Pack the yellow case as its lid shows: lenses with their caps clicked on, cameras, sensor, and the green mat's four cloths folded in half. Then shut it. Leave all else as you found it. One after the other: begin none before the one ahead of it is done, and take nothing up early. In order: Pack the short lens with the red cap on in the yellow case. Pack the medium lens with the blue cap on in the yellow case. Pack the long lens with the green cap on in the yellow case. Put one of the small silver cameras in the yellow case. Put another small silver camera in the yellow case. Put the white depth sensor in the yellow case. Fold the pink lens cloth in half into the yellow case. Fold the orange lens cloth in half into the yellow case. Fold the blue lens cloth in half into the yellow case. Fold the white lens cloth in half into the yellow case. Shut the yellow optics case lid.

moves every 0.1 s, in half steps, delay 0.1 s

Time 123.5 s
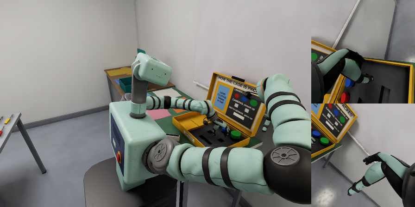C527 R608592383500600500590500543081t513490603i518589604m503590605e557559305 L587655449501600503402500521048t513490605i518429606m503429605e513625504

L408498457497520503500
L410500457497522503500
L415504461497520503500
L422514465497518503500
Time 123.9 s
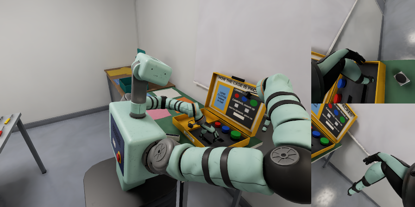C527 R608592383500600500590500543081t513490603i518589604m503590605e557559305 L568655440501600502406501535050t513491605i518429606m503429605e508627509

L437530470498514501500
L456544479498510501500
L474550488500506502500
L487548495
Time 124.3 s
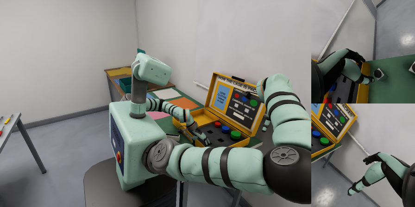C527 R608592383500600500590500543081t513490603i518589604m503590605e557559305 L556663434501600500410501544050t513491605i518429606m503429605e503633510

L492536498500502500500
L496522499
hold
L498500501
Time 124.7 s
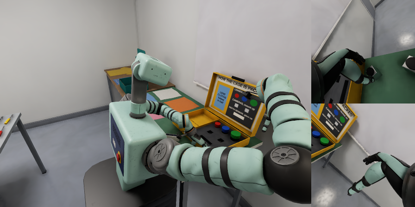C527 R608592383500600500590500543081t513490603i518589604m503590605e557559305 L555671433501600500410500545050t513491605i518429606m503429605e500638508

hold
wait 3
L500498500
hold
hold
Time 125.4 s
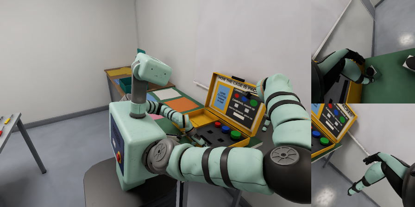C527 R608592383500600500590500543081t513490603i518589604m503590605e557559305 L556671433501600501411500545050t513491605i518429606m503429605e500639508

L498496500
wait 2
L498500501
L498506501
L498512501
L498518500
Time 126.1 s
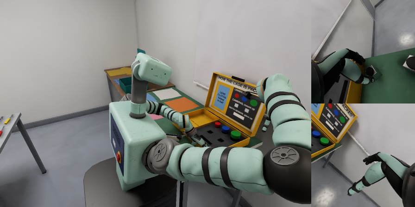C527 R608592383500600500590500543081t513490603i518589604m503590605e557559305 L556672434501600501411500545050t513491605i518429606m503429605e499640508

L498520500
L498520500
L498514501
L498508501
